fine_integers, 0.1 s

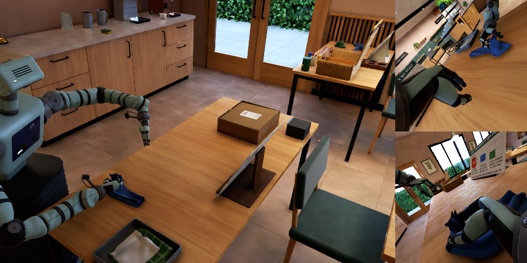R 481 58 49, -26 92 -28, 96 28 0, 32, tips 8 6 105, 17 50 107, 4 51 106. L 558 283 112, 8 -15 -98, -49 85 -17, 19, tips 13 -24 105, 17 -55 105, 3 -55 105. Base. Camera 1017 -1014 968, -13 86 -50, 99 16 2
48084,5782,4870,-11730,-15601,-8843,3234,815,593,10466,1665,5042,10749,384,5133,10560,55815,28344,11214,-8002,29834,-2637,1864,1280,-2406,10452,1735,-5533,10534,316,-5526,10496,0,0,0

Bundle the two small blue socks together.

48085,5782,4869,-11731,-15602,-8843,3518,825,561,10380,1666,5422,10795,384,5532,10502,55808,28350,11217,-7997,29827,-2622,1874,1289,-2394,10454,1733,-5491,10532,318,-5444,10495,8,24,-3
